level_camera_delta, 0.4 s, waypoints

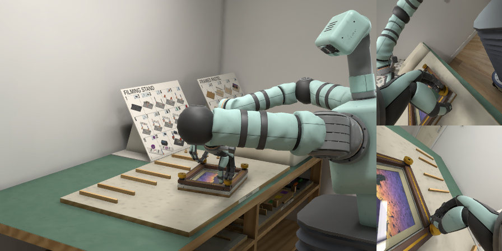R 62 494 1797, 0 100 0, -99 0 -11, 0, tips 23 38 101, 19 46 104, 5 48 104. L 128 481 1547, 1 100 2, -50 2 -87, 34, tips 13 -17 104, 20 -64 105, 5 -64 105. Base. Camera 560, 1 20 98, 100 -4 0

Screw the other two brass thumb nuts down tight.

R501499504500500500536t488473503i501515502m500513501 L500509499497500501499t500500500i500500501m501502501 B500500500
